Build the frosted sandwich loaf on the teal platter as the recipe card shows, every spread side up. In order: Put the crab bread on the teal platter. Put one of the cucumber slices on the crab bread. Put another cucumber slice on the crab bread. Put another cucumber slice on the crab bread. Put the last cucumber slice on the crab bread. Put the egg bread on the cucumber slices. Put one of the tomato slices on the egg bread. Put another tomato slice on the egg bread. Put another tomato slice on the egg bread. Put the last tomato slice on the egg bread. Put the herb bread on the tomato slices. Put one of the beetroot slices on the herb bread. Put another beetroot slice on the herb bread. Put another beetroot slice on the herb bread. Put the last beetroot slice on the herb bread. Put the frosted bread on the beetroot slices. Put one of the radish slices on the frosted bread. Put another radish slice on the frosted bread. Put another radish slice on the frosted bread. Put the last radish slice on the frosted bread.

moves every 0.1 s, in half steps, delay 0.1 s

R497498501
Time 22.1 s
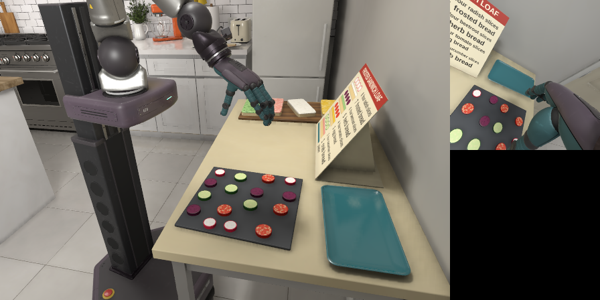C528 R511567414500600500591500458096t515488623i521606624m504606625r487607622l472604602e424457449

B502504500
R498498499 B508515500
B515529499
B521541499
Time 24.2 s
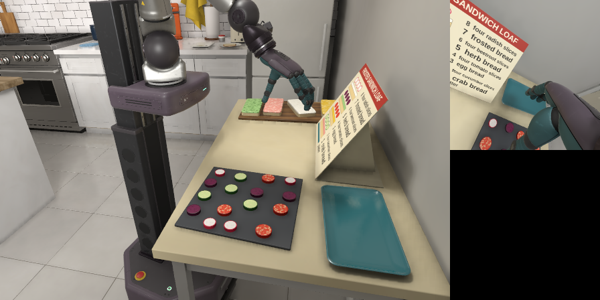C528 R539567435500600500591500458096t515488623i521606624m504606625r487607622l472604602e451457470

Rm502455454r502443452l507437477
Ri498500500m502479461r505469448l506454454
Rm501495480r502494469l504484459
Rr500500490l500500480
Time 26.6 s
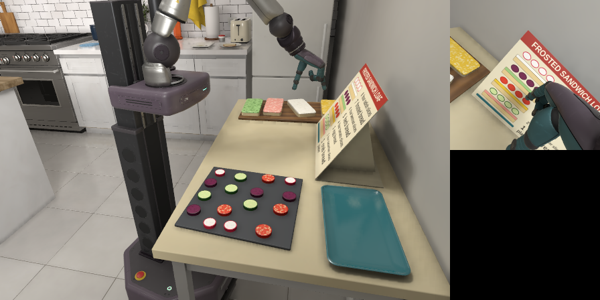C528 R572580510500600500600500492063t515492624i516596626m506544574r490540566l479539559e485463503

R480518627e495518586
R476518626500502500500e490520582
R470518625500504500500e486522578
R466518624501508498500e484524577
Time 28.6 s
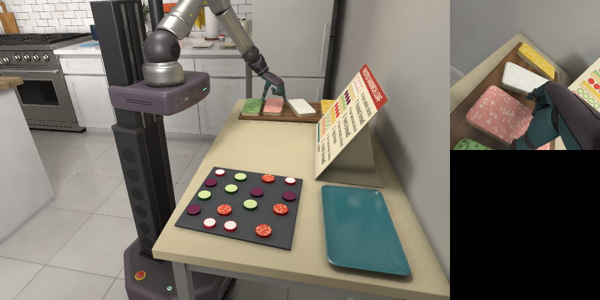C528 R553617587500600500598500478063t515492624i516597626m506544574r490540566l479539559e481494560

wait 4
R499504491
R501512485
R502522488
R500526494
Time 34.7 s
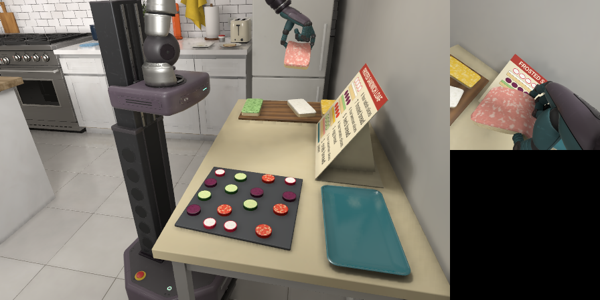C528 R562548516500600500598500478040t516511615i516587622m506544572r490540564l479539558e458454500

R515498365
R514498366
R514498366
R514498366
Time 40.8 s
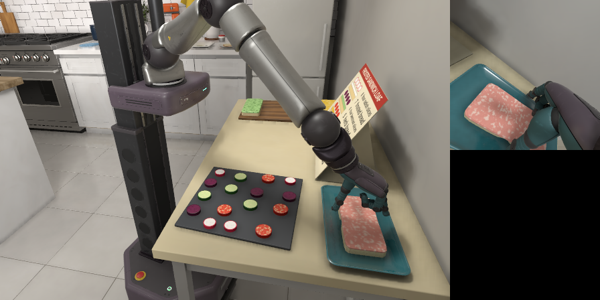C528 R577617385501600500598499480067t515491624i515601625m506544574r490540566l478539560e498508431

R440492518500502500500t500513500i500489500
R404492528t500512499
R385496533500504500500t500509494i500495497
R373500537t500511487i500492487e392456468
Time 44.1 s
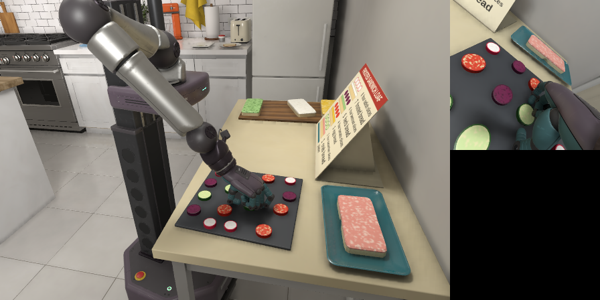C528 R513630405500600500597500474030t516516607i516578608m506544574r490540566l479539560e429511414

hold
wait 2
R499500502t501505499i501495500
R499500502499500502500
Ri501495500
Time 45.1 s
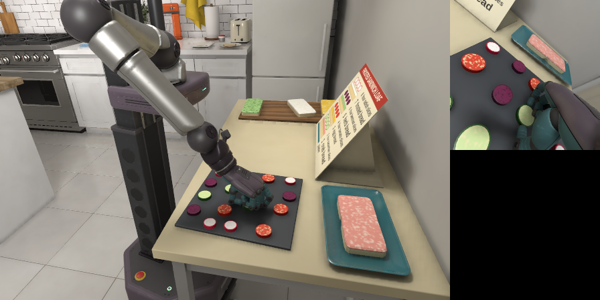C528 R513630405500600500597500474024t516520606i517573607m506544573r490540566l479539559e429511414

Rt500502500i500498500m500500498r500501498l500501498
Rm500500498r500501498
R499500502i500498500
Rl501500499
Rt500502500i500498500
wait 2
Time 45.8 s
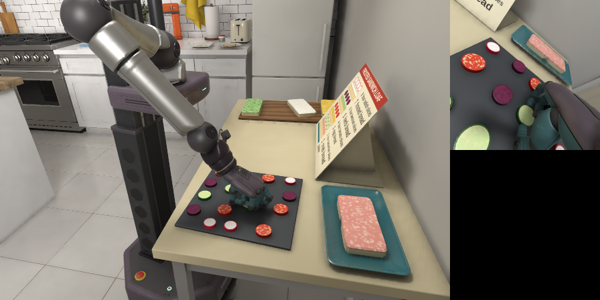C528 R513630405500600500597500474021t516522606i517572607m506544569r490541562l479540556e429511414

R501480503
R507458503
R536438501i500498499
R565434499500498500500
R595446497
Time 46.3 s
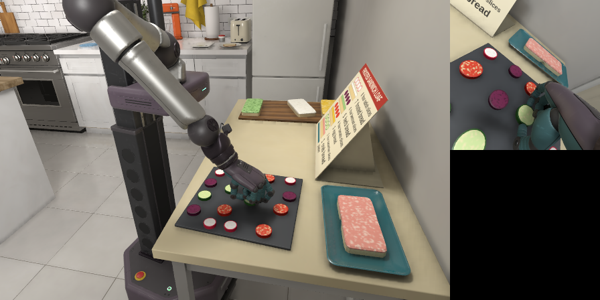C528 R515625405500600500597500474021t516522607i517571608m506544569r490541562l479540556e433504416

R611462495500498500500
R621476497500496500500i500499500m500500501l500500501
R624482495r500500501
R623488497498496499500
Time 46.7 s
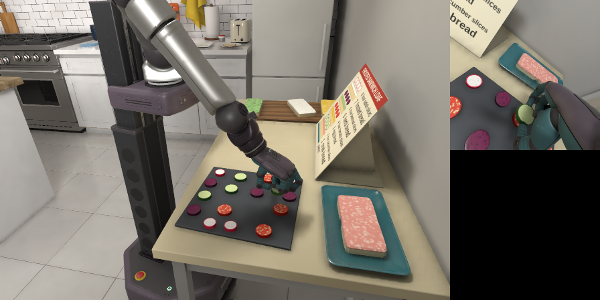C528 R533617404499600500597501475020t516522607i517571607m506544570r490541562l479540556e454495420

R624490495m500500501r500500501
R621494497498498499500r500500501l501500501
R621498497500498500500m500500501e631516556
R619504496m500500501r500500501e624528557
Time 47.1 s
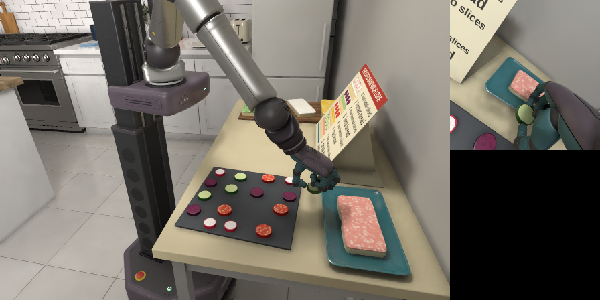C528 R556615403499600500597501477020t516522607i517571607m506544571r490541563l479540557e479494427

R613510496498498499500i500499500m500500501e611542552
R591526498499498497500m500500501r500500501l500499501e583552534
R563538498e558556516
R532542499m500500501e534548500
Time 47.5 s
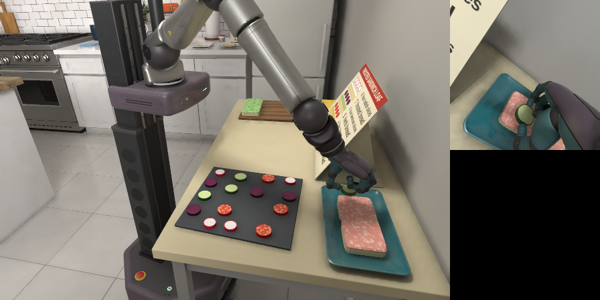C528 R577618402499600500598501479020t516522607i517571608m506544572r490541564l479540558e499500437

R511538500498500499500e513538488
R500522500
hold
R498500499
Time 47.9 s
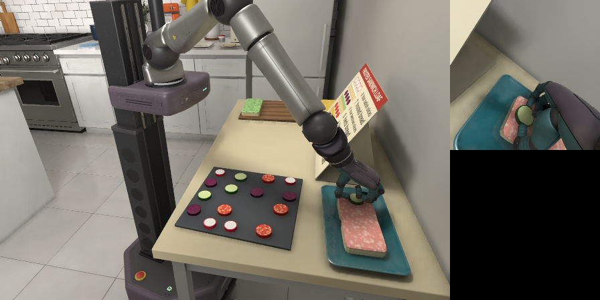C528 R581625402500600500598500479020t516522607i517571608m506544573r490541564l479539558e503507436

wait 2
R497500501t500499500i500499500
R497502501t500497500i500503500m500500501r500500501l500500501
Rt499494501i499506500
Ri499506500m500500501r500500501
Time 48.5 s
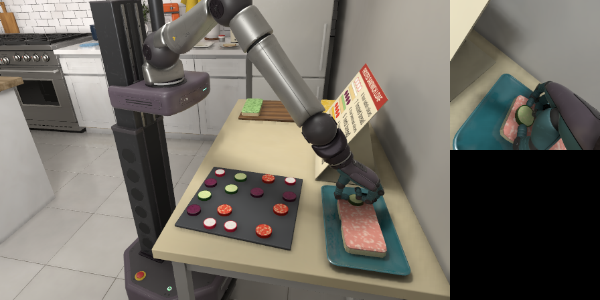C528 R581625401500600500598500479021t516522607i517571608m506544573r490541565l479539558e503508435

hold
Ri500502500
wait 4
R498496499
hold
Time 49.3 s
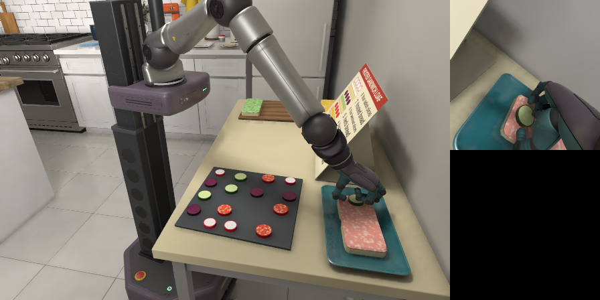C528 R581625401500600500598500479030t515516608i516578608m506544574r490540566l478539559e503508435

hold
hold
R487476506
R470454510
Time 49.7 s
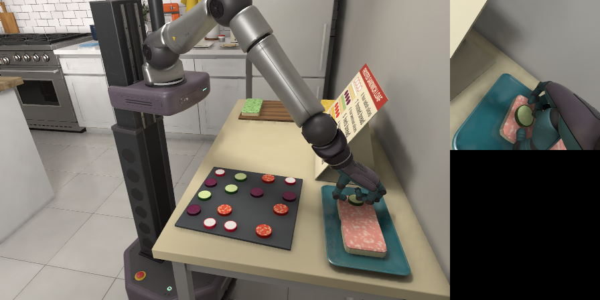C528 R581625401500600500598500479030t515516608i516578608m506544574r490540566l478539559e503508435

R435448518500496500500
R403462525500494500500
R379482531502492501500
R372494533502490501500
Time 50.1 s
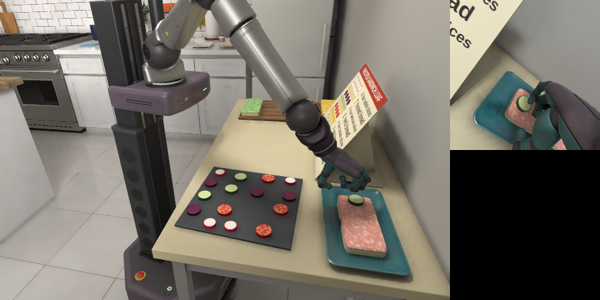C528 R569617405500600499598500481030t515516608i516578608m506544574r490540566l478539559e493498433

R371500535502490501500
R373502536500488500500
R375502536500488500500
R375502536502488501500
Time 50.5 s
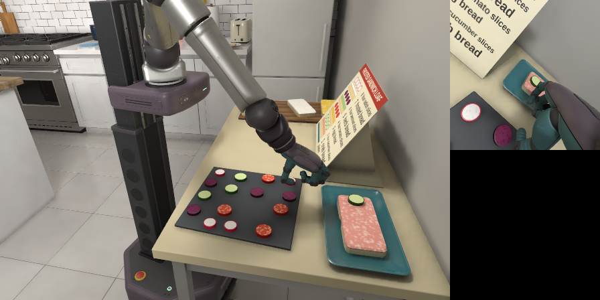C528 R546617411500600499599500487030t515516608i516578608m506544574r490540566l478539559e468495423

R375502536502488501500
R373504536502488501500
R375506536500490500500
R380506534500490500500
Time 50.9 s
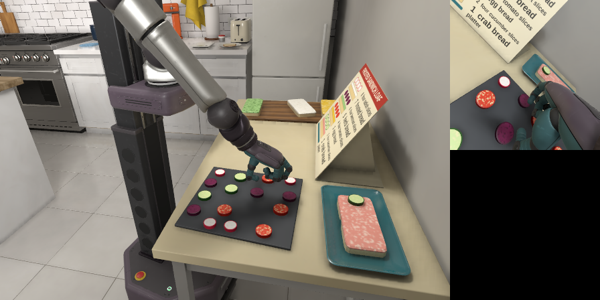C528 R523618417500600500600500495030t515516608i516578608m506544574r490540566l478539559e445496419

R394510531500492500500
R411514526502494501500
R435520520502496501500
R456522513
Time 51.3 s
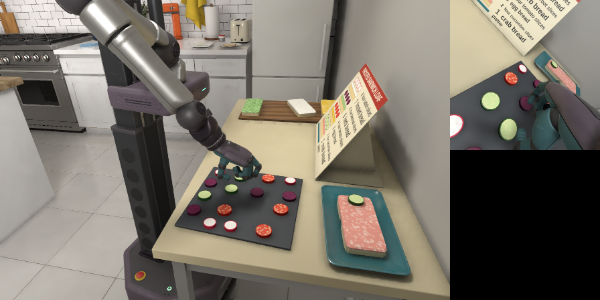C528 R504620422500600500600500499030t515516608i516578608m506544574r490540566l478539559e425498421

R478516507
R492508503
hold
hold
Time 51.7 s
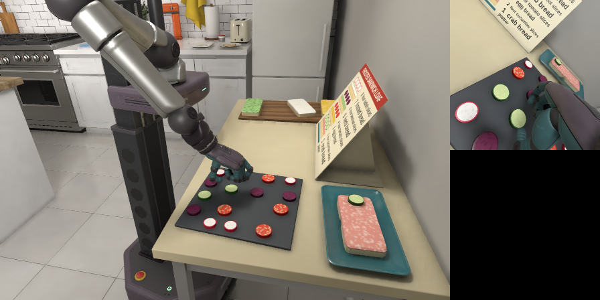C528 R500623423500600500600500500030t515516608i516578608m506544574r490540566l478539559e420501422

hold
R499500502
R499504502
R499522504
R499540504
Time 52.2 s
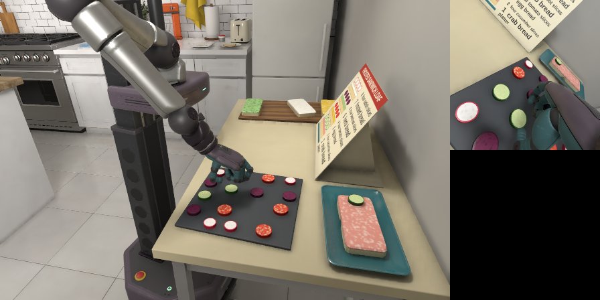C528 R500623423500600500600500500030t515516608i516578608m506544574r490540566l478539559e420501421

R501542503
R499532502
R499518502
hold
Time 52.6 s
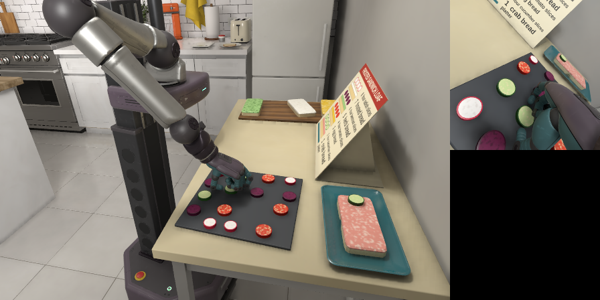C528 R500630424500600500600500500030t515516608i516578608m506544574r490540566l478539559e419508418

Rt500499500
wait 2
Rt501503499i500495500
R499500502t501504499
Rt501505499i500495500
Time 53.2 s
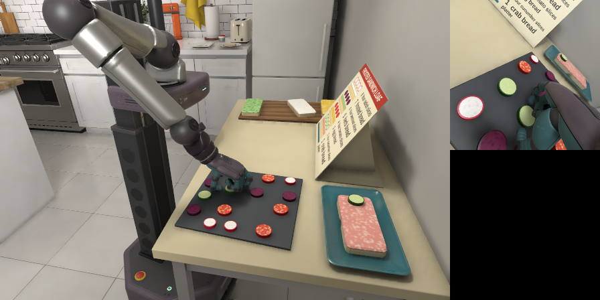C528 R500630424500600500600500500028t516517607i516576607m506544574r490540566l478539559e419509418

Rt500501500i500499500
Rt500501500i500499500m500500498r500500499l501500499
Rt500501500m500500497r500500497l501501498
Rm500500497l501500498
Ri500499500m500500498l500500498
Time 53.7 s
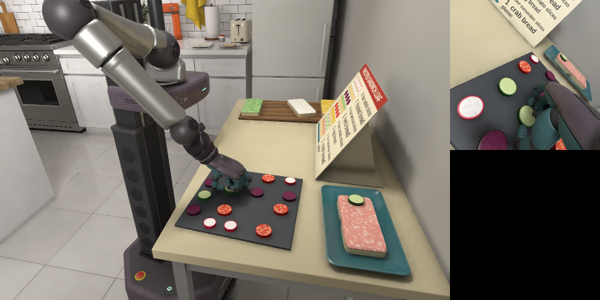C528 R500630424500600500600500500023t516521606i517573607m506544572r490540564l479539558e419509418

Rt500502500i500498500m500500498r500501498l500500498
hold
Rt501502500
Ri500498500
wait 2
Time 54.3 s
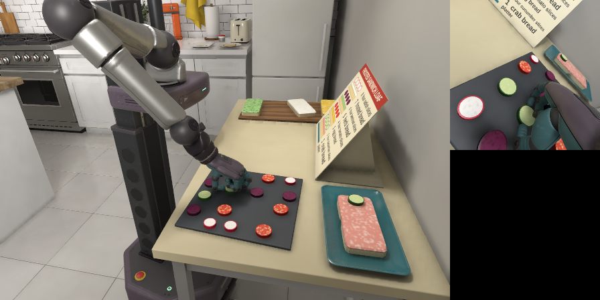C528 R500630424500600500600500500021t517522606i517572607m506544569r490541561l479539556e419509418

Rt500502500
R502500501
hold
hold
R499500502
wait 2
R502478501
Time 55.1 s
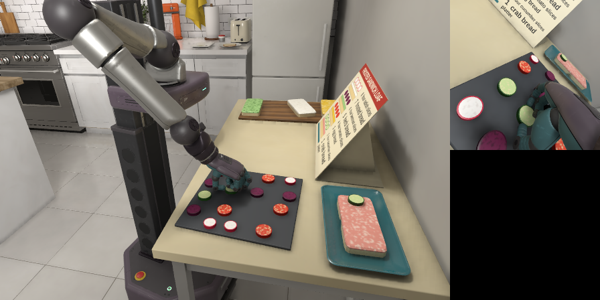C528 R501630424500600500600500500020t517522607i517572608m506544569r490541561l479539556e419509418

R510454497m500500501r500500501
R537436486l500500501
R567438474500504500500
R596452461500506500500
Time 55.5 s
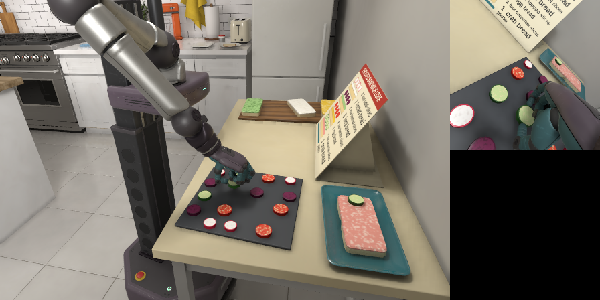C528 R504622422500600500600500500020t517523607i517572608m506544570r490541562l479539556e422502420

R611468456500508500500m500500501
R618480453500510500500t500501500r500499501l501500501e625478498
R619486451498512499500m500500501e629486504
R619490451498512499500i500499500m500500501e628492512
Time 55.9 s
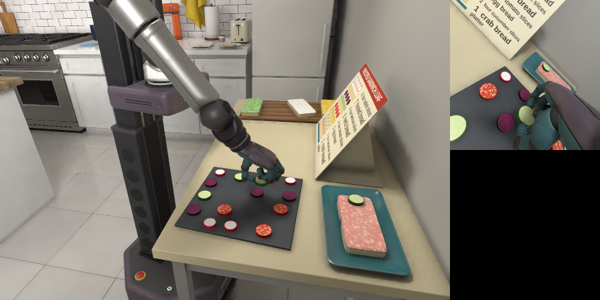C528 R524617414500600501600501494020t517523607i517572608m506544571r490541563l479539557e442495420

R618490453498512499500m500500501r500500501l500500501
R618490453498510499500m500500501
R618492453498512499500
R617496450498512499500t500500499
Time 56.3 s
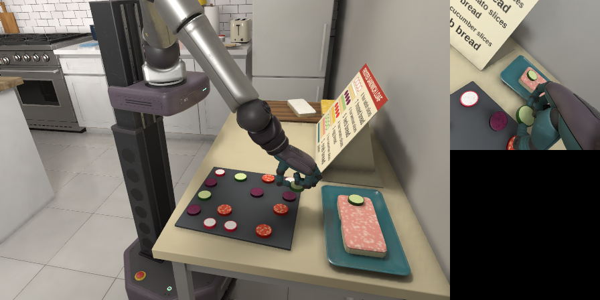C528 R543616406500600500599501488020t517523607i517572608m506544572r490540564l479539558e466493423

R616498452500510500500
R616502454498508499500m500500501r500500501
R611510456498508499500t500501500
R589524463
